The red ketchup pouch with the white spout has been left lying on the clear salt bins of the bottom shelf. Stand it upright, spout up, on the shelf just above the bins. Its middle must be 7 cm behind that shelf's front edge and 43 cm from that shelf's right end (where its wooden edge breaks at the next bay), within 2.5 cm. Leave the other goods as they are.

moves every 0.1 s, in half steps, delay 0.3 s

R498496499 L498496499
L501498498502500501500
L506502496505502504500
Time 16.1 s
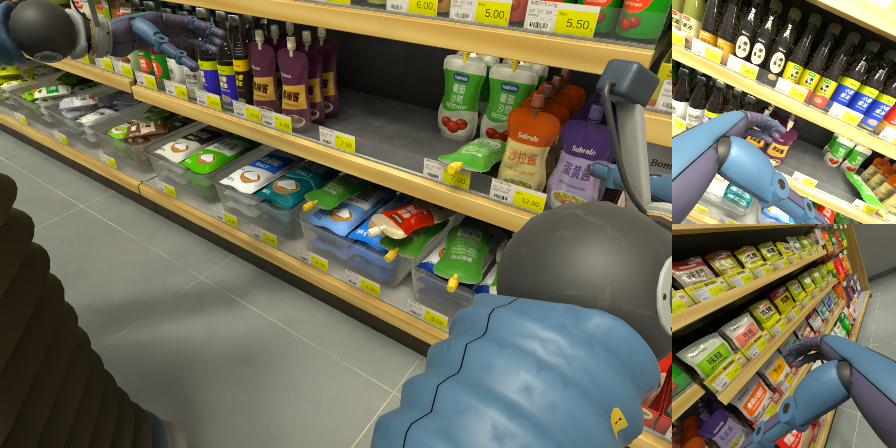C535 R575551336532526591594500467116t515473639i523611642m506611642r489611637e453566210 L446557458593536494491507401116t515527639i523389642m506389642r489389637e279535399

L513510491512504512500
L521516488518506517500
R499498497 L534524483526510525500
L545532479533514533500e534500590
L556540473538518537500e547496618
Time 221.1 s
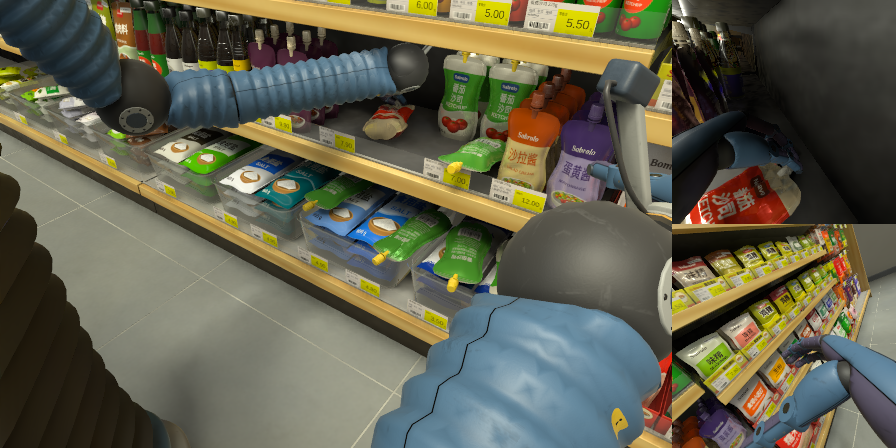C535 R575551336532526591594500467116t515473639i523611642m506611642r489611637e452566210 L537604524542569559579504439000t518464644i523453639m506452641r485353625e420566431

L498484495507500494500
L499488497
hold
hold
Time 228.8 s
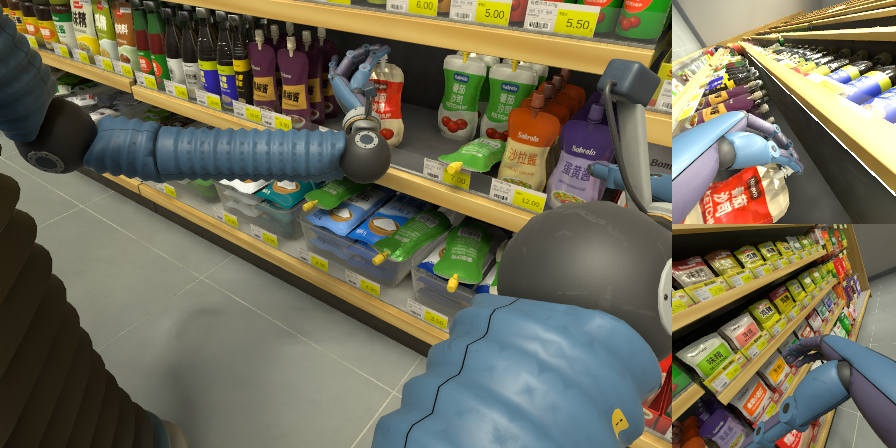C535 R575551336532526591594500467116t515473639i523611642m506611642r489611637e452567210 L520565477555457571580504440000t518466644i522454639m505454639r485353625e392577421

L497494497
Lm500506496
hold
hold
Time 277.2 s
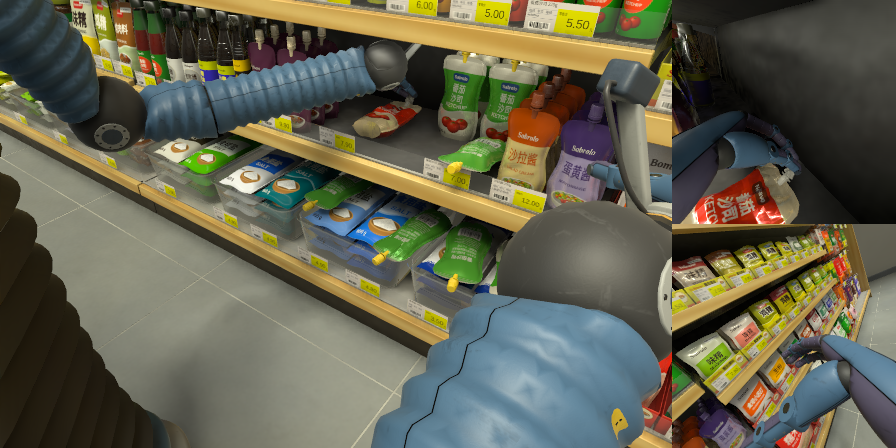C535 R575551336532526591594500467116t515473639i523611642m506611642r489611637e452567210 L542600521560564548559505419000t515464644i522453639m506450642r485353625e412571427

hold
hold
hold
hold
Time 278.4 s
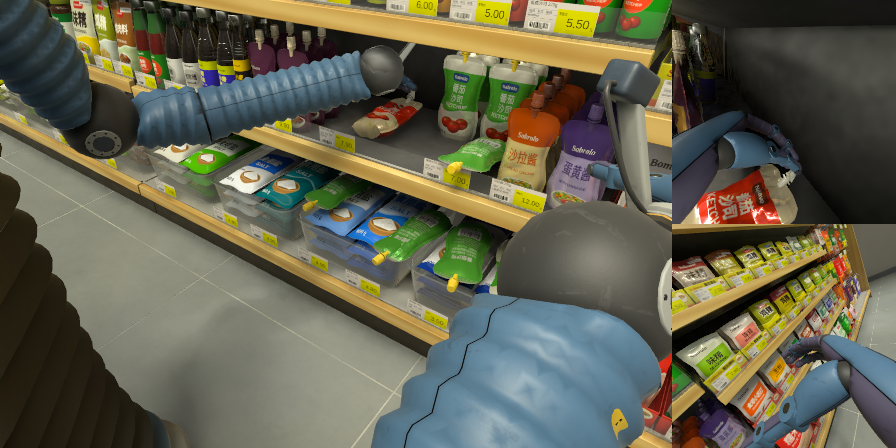C535 R575551336532526591594500467116t515473639i523611642m506611642r489611637e452567210 L541594519567549556562504422000t515464644i522453639m506452641r485353625e408574424

L488468477522492475500e491506487
L489468475522492475500e493506486
L488470473523492473500e498506486
L487470472525492474500
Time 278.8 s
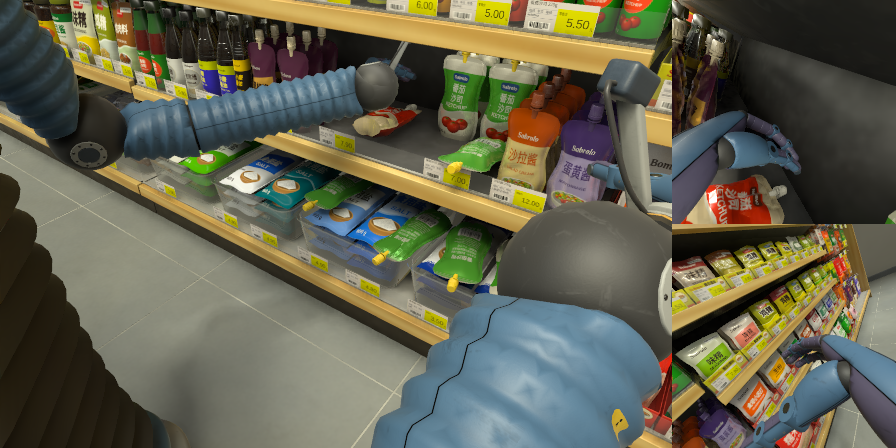C535 R575551336532526591594500467116t515473639i523611642m506611642r489611637e452567210 L539587516571527565567504426000t515463644i522453639m506453640r485353625e404576420

L486466469524492476500
L485468465524492476500
L484468462526494477500
L482466459526496477500
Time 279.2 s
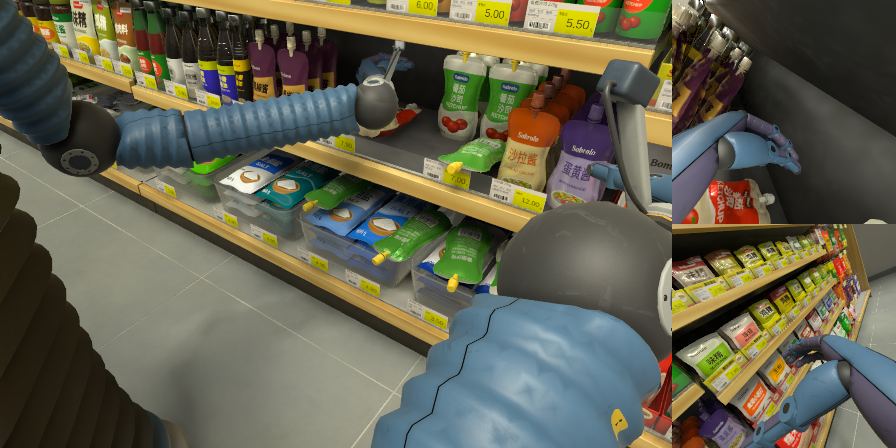C535 R575551336532526591594500467116t515473639i523611642m506611642r489611637e452567210 L537579510569502572572504431000t515463644i522453639m506453640r485353625e403577417

L481468454523496478500
L482470452520496481500e497502497
L482474452518496484500
L481476456515496487500
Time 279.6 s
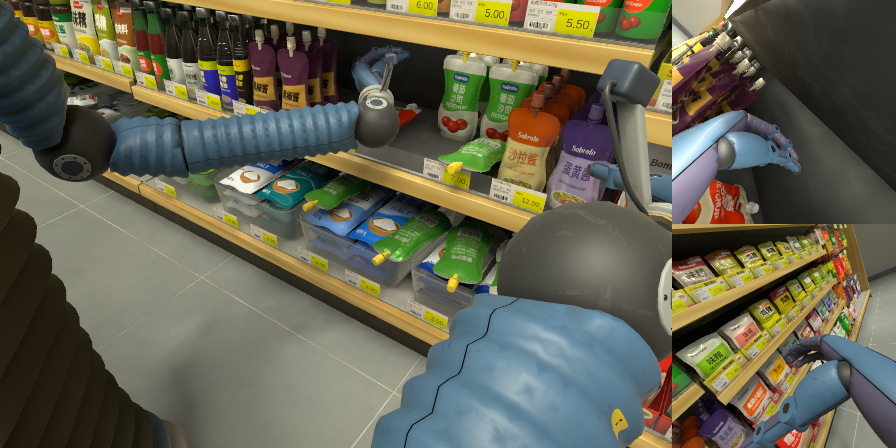C535 R575551336532526591594500467116t515473639i523611642m506611642r489611637e452567210 L533572502565478573575504434000t515463644i522453639m506453640r485353625e401578415

L481480456514496489500
L482482457511496490500
L485482460510498492500
L485484465507498494500
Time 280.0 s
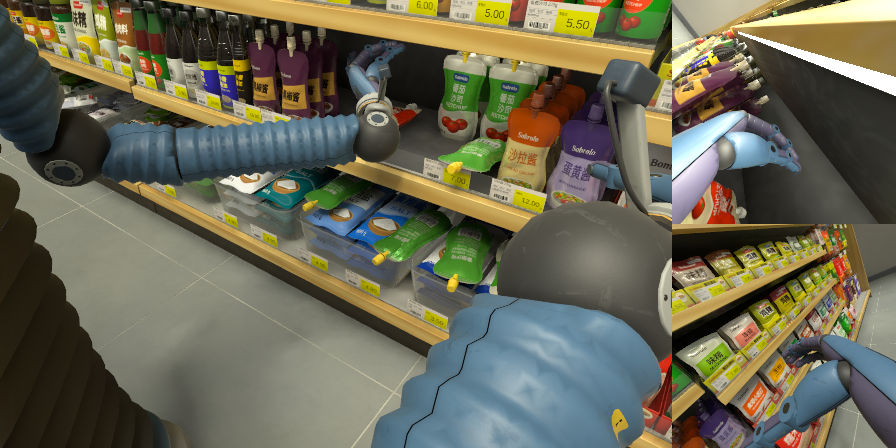C535 R575551336532526591594500467116t515473639i523611642m506611642r489611637e452567210 L529567492560464571577504436000t515463644i522453639m506453640r485353625e399579413

L485488467506498496500
L485490467504496495500
L487492470504498495500
L490492473504498495500
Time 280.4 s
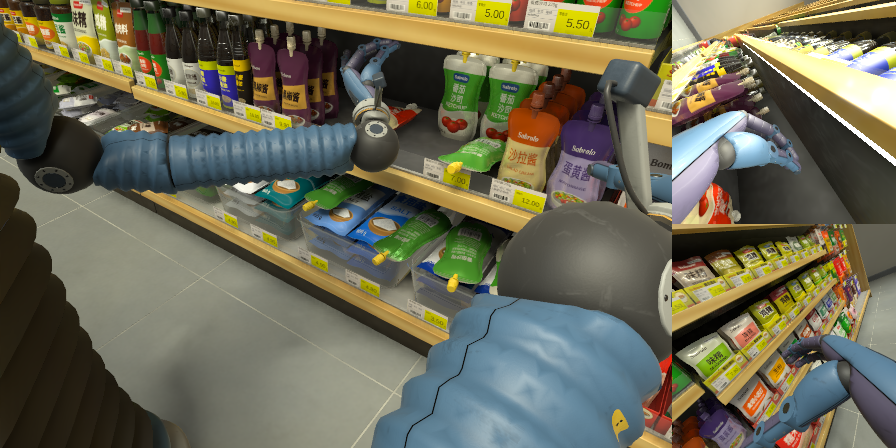C535 R575551336532526591594500467116t515473639i523611642m506611642r489611637e452567210 L526564484557457570578504438000t515463644i522453639m506453640r485353625e397580410

L490494478503498497500e496502498
L491494481503498499500
L493494490
L497494497
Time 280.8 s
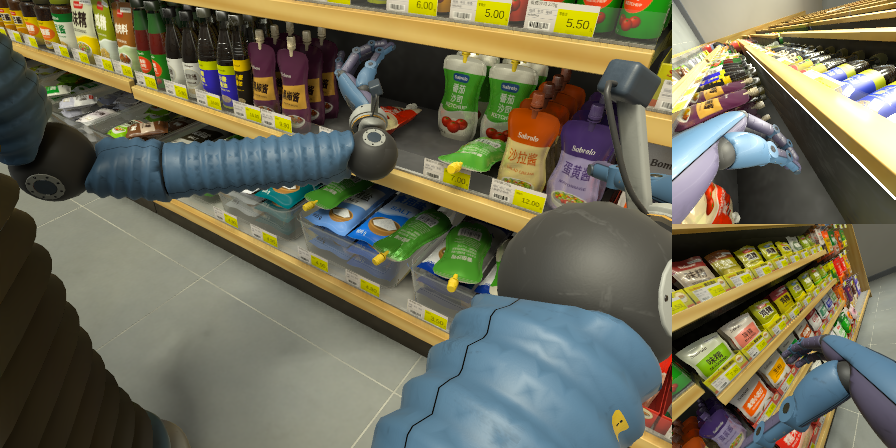C535 R575551336532526591594500467116t515473639i523611642m506611642r489611637e452567210 L523563478555454570579503439000t515463644i522453639m506453640r485353625e396581408

L498496499501500498500
hold
hold
L500500500
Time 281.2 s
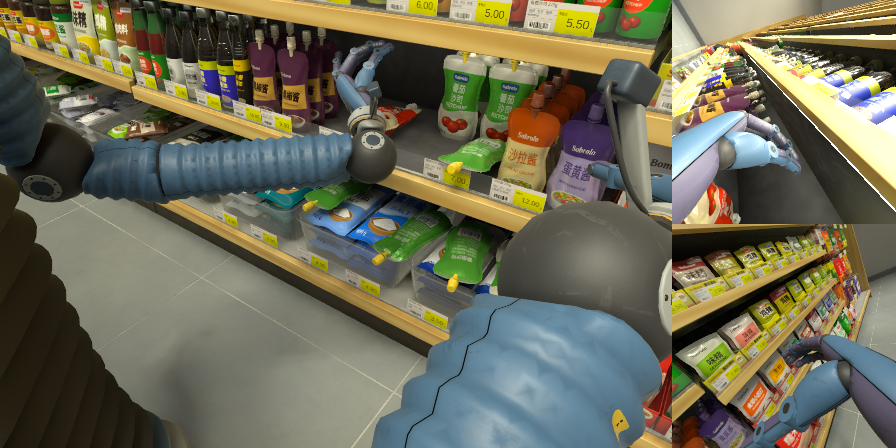C535 R575551336532526591594500467116t515473639i523611642m506611642r489611637e452567210 L523563477554453570580503440000t515463644i522453639m506453640r485353625e396581408

L500506500
L498510499
L498510499
hold
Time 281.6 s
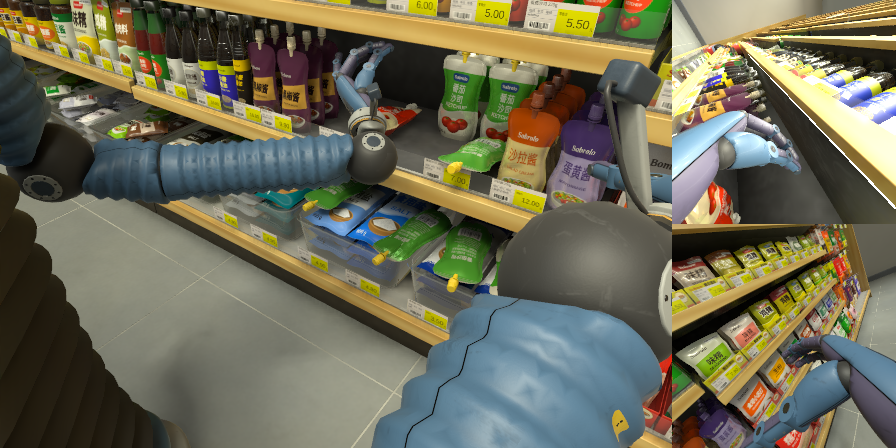C535 R575551336532526591594500467116t515473639i523611642m506611642r489611637e452567210 L523564477554453570580503440000t515463644i522453639m506453640r485353625e396581407

hold
hold
L499500502497500503500t500508500i501493503m500493501r503561520
L499506506493500506500t500511500i501489503m500489501r505589512
